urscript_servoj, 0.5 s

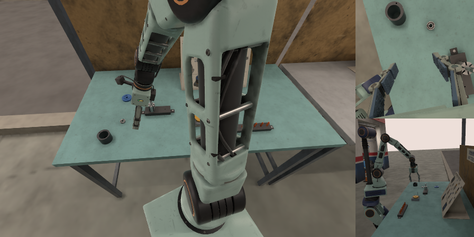R joints 11 12 13 124 22 39 96, 438 86 121, 12 29 -95, 93 -37 0, 85. Torso joints 344. Camera -11 103 624, 57 -27 -78, -43 -90 0
servoj([0.1855, 0.2103, 0.2188, 2.1643, 0.3926, 0.6823, 1.6775])
rq_move(98)
set_torso([0.344])

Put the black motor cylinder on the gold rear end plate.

servoj([0.0103, 0.3101, 0.3036, 2.0815, 0.4540, 0.5531, 1.8615])
